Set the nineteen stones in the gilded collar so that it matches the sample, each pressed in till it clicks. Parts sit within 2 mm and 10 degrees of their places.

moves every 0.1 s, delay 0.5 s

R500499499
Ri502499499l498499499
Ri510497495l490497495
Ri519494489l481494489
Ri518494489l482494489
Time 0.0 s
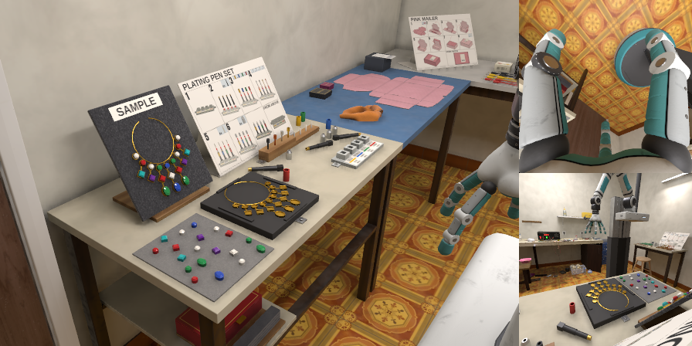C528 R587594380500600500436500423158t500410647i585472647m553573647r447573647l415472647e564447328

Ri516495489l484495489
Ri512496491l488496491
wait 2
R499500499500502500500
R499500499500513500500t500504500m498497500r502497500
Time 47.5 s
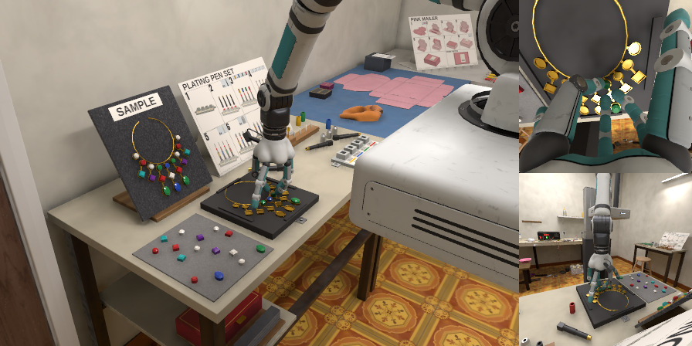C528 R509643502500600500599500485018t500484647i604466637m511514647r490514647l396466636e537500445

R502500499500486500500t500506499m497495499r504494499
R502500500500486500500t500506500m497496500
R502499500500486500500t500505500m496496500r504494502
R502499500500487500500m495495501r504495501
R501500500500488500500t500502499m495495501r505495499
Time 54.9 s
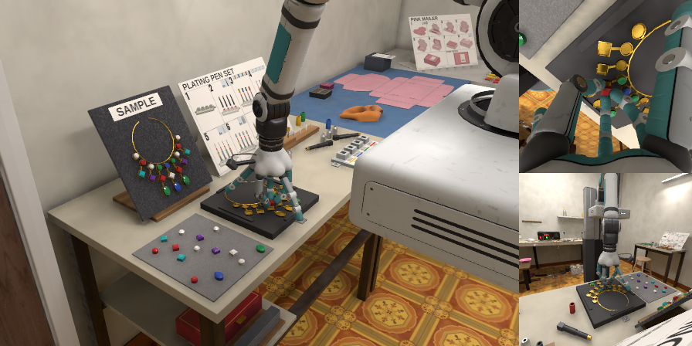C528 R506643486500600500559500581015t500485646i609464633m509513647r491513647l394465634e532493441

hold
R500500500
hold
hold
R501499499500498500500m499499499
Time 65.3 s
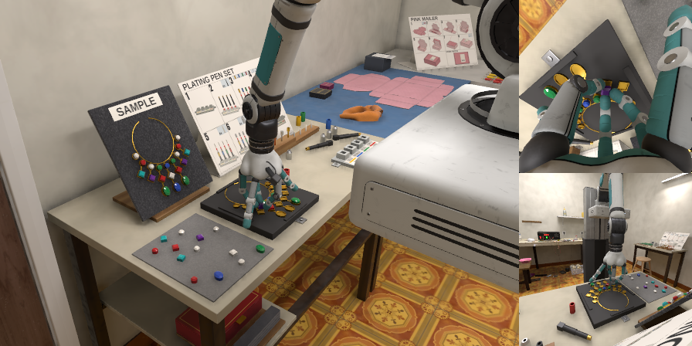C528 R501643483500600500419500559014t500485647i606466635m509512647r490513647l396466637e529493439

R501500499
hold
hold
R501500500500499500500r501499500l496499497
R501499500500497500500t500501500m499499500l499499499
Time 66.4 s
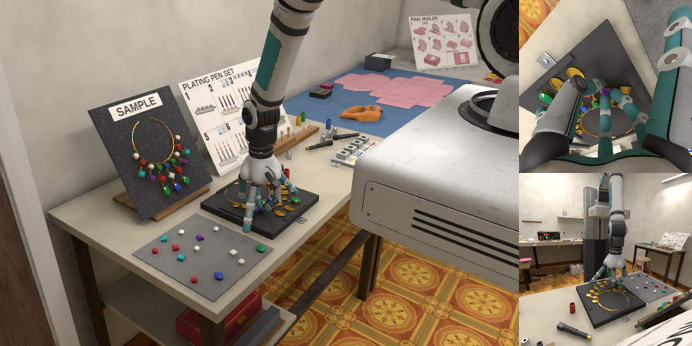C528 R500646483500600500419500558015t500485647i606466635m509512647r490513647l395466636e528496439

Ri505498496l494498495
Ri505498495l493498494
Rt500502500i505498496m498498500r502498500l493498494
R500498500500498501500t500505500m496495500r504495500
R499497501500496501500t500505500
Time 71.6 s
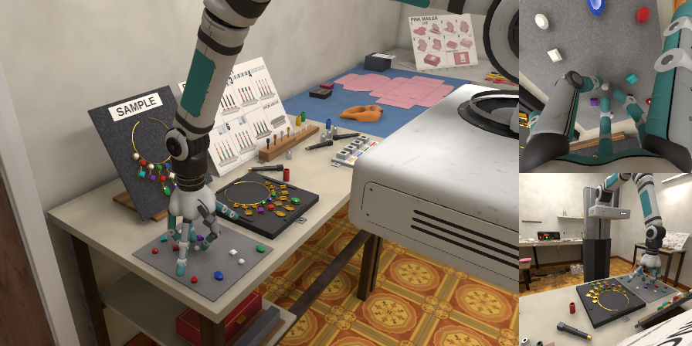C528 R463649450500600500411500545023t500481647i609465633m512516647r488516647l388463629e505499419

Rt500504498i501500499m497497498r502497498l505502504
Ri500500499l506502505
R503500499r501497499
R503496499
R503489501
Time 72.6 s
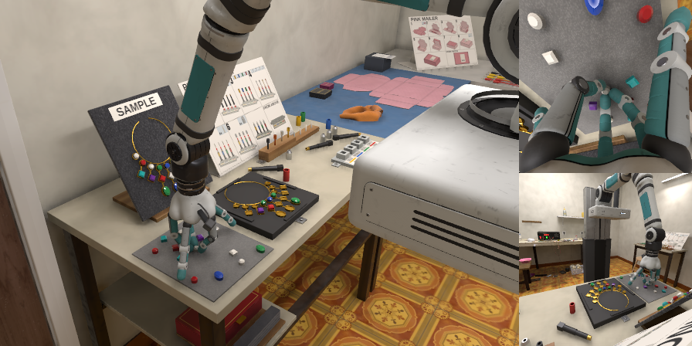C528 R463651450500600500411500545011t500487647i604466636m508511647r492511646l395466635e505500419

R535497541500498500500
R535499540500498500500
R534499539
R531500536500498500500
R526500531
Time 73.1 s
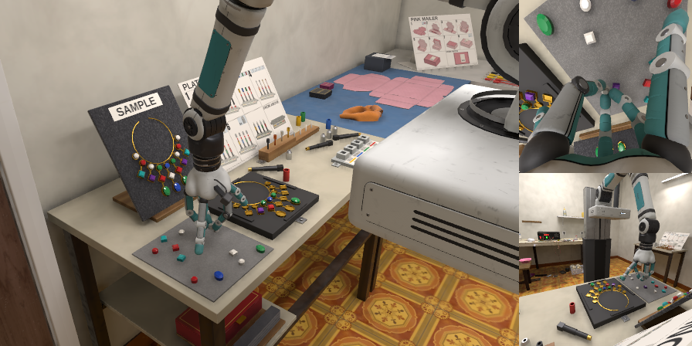C528 R473642461500600500410500543011t500487647i603466637m508511647r492511647l397467637e513492425

R519503521501498499500
R512505512
R505504505
R502501501
hold
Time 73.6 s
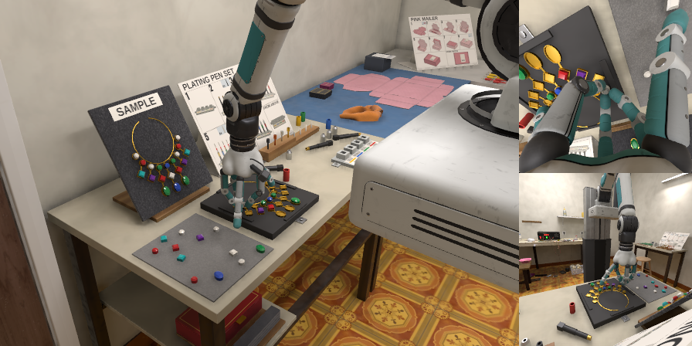C528 R491641483499600500408500539011t500487647i603466637m508511647r492511647l397467636e525494437

hold
R500503499
R500507499
R500507500
R500504500
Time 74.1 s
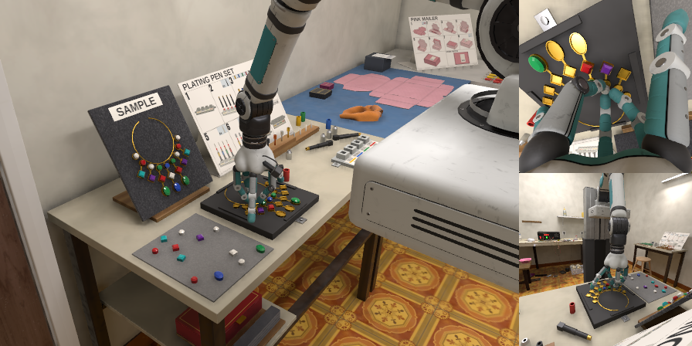C528 R497643490500600500407500538011t500487647i603467637m508511647r492511647l397467636e528497440

R501502499
hold
hold
R501500500500501500500t500502499i504499497m499498499
R501499500500503500500t500501500i501500499m500499500r501499500
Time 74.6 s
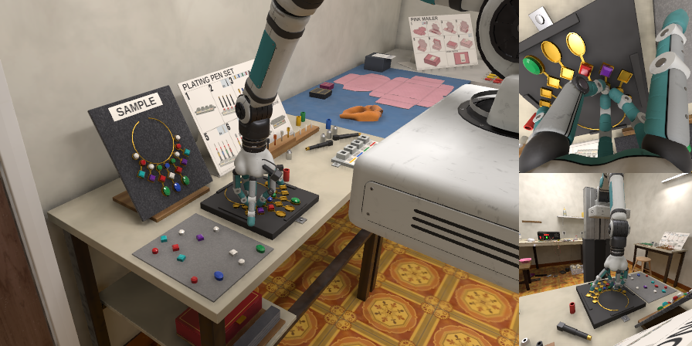C528 R496646490500600500407500538011t500487647i603467637m508511647r492511647l397467636e528499440

R501497499t500499500i499500500m500501500r499500500
R501495499i499500501m500501500r499501500
R501492499t500499500i497501502
R501490500t500499500m501501500r499501500
R500492500t500497500i498501502m502503500r498503500
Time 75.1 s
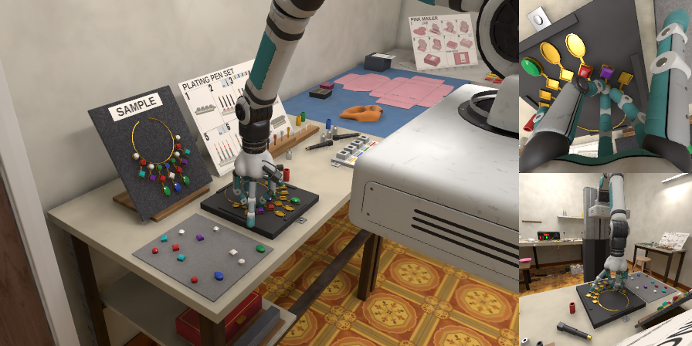C528 R496646490500600500408500539011t500487647i604466637m508511647r492511647l397467636e528500440

Ri502499499m502502500r499502500l498499499
Ri508497494l494498496
Ri508497494l494498495
Rt500503500i509497492m498498500r501498500l493498494
R500498500500501500500t500506500m496495500r503496500
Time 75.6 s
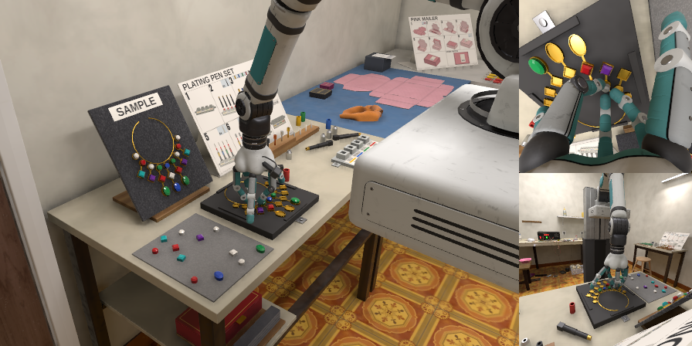C528 R496643490500600500408500540014t500485647i601467639m509512647r491512647l397467636e528497440

R499498501500503500500r503496500
R499499501500504501500t500506499m496495499r503495499
R499500500500503501500t500506499m496494499r504495499
R499500500500503500500t500505500m496494501r504495500
R499499500500504500500t500504500m495494502r504496500
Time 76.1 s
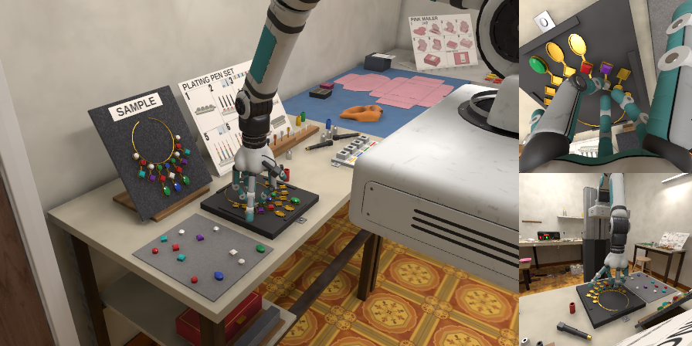C528 R496643490500600500409500540016t500485647i610464632m510513647r490513647l389464631e528497440

R500499500500504500500r505495502
R501500500500503500500t500504498i499501501m494494497r504497497l502500502
R501503500i497501503m494494497r505496496l504501504
R501506499t500504498i496501504l506502505
R501508499i496501504l504501504
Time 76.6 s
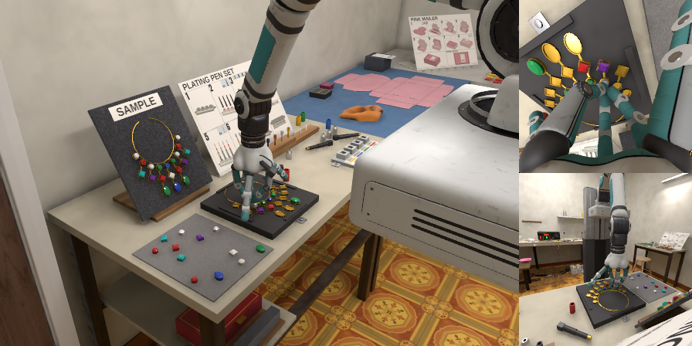C528 R495643490500600500411500546001t500493647i613463629m506507649r493507648l387464629e528497440

R500511499
R500511499l503501502
R500509499l502501501
R500502499
R500495500l502501501
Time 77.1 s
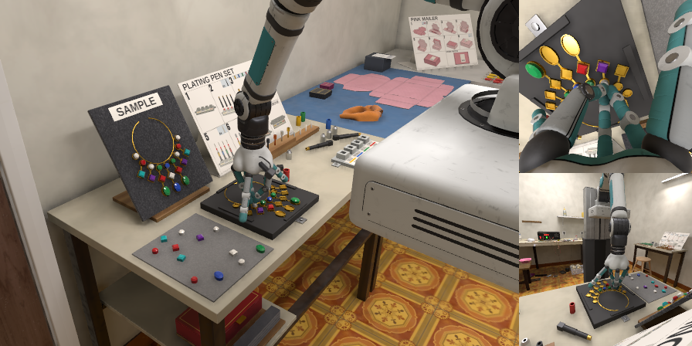C528 R495644490500600500413500549000t500495646i610464632m506505651r493506649l392465633e528499440

R498490502
R497488505r505496496
R498492503
hold
hold
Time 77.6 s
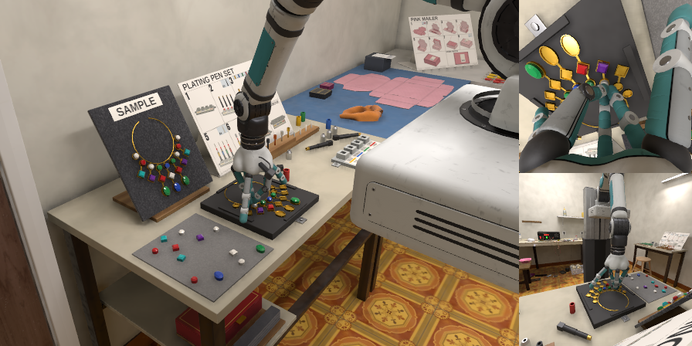C528 R495644490500600500413500549000t500495646i606465635m506505651r493507649l395466635e528499440

hold
R497499497t500501499i502499498m495496498r503498498l499499500
R492499494t500494500i504499497m500503499r499504498l496499497
R484499489t500487500i506498494m502506496r493513501l493498495
R477499484t500485500i506498494m507513498r495511499l492497493
R469499479r495509500
R462499475t500494500m507510499
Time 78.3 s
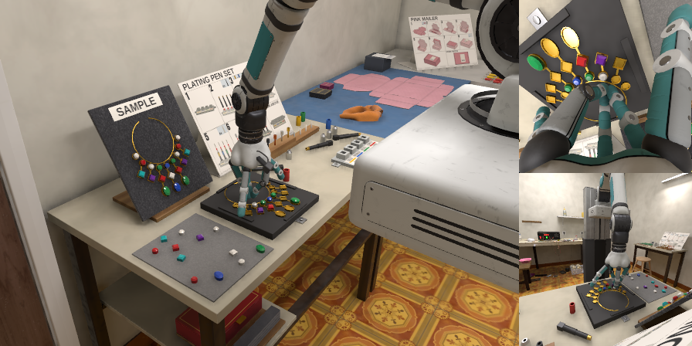C528 R494641492500600500413500549000t500495647i606465635m506505651r493506648l397467636e528497440

R459499473l499500499
R459499473
R459499473
R460500473
R460502473
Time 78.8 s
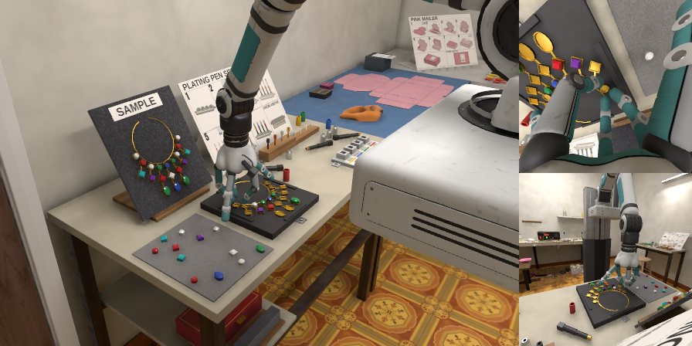C528 R483641485500600500413500549022t500480647i612464630m510514648r488516647l388464630e522497435

R461505475
R466509478
R473512482
R484513489
R493512495
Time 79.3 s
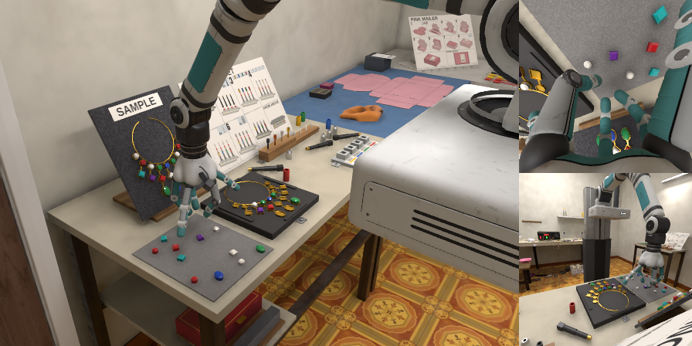C528 R460641470500600500413500549029t500477647i613463629m513518646r487518647l387463629e510501425

R498507498
hold
hold
hold
R502504500t500504500m498498500r502496500
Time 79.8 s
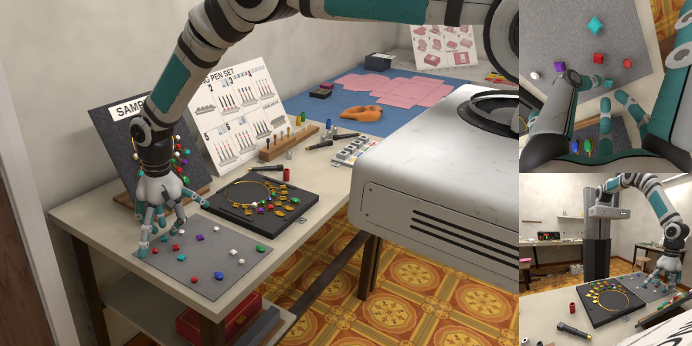C528 R443647460501600500413500549029t500477647i613463629m514519646r487519647l387463629e503512418

R503508501t500505500m496495500r503495500
R502507501t500505500m496494500r503495500
R501503500t500505500m497496500r504495499
R502502499t500505500m497496500r503496500
Rt500502499i499501502m499498499r503498499l501500501
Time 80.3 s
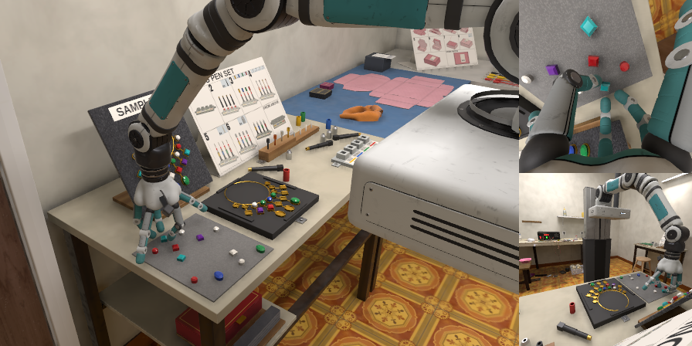C528 R443649459500600500413500549029t500478647i613463629m514519646r487518647l387463629e502514418

Rt500502499i498501503m499498499r502498499l504501503
R502502499t500503498i496501504m498497498r503497498l505502504
Rt500503499m498497499r502498499l505502504
R502500499
R502495499
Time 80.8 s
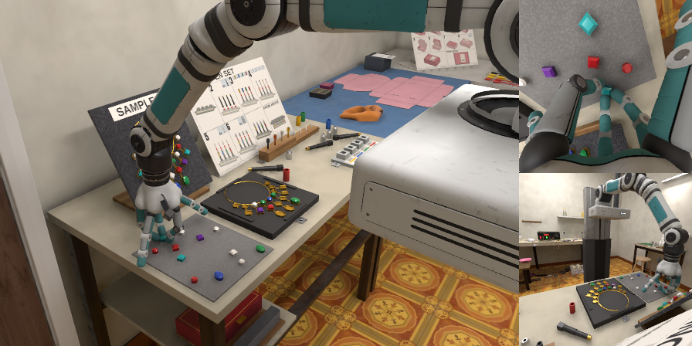C528 R443651460500600501413499549016t500485647i613463629m509513647r490513647l387463629e503517418

R503489499m499497499l502500502
R509481503
R518478508500501500500i501500499
R529481513500502500500
R538486517500503500500
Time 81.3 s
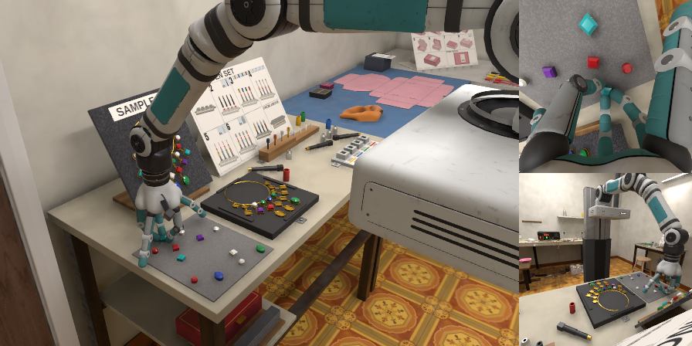C528 R443651460500600500413500549014t500485647i608465634m509513647r491512647l393465634e503517418

R543492519500503500500
R544496519
R544498519499502500500
R544499519500503500500
R544499519500503499500
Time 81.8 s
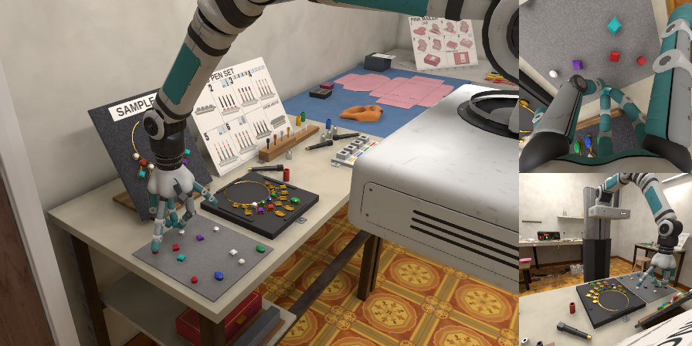C528 R452642463500600500414500551014t500485647i607465635m509512647r491512647l394465635e505505420

R542499518500502499500
R537500516500502500500
R531501513500502500500
R522503509500502500500
R513505505
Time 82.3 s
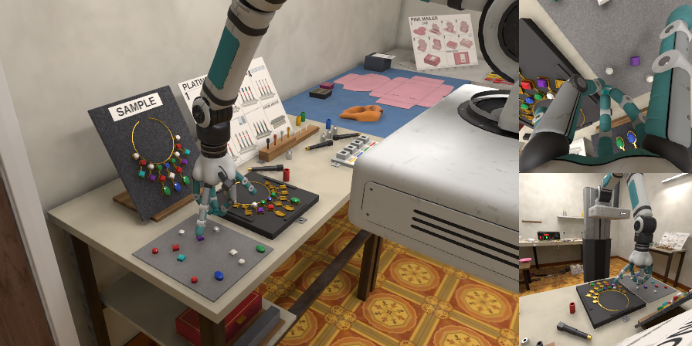C528 R476641474499600500417499555014t500485647i606465635m509512647r491512647l395465635e516496429

R506503502501501499500r500498499
R502500500
hold
hold
R500504500500499500500
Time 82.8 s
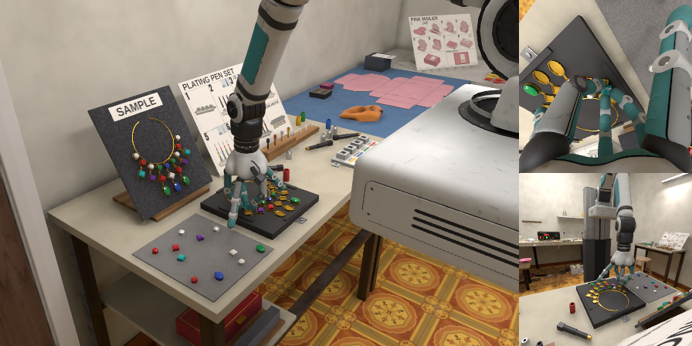C528 R492642481499600500419500558014t500485647i606465635m509512647r491512647l395465635e525494436

R500508500500497500500
R501507500
R501504500
R501502500
Rm498497498r501500500
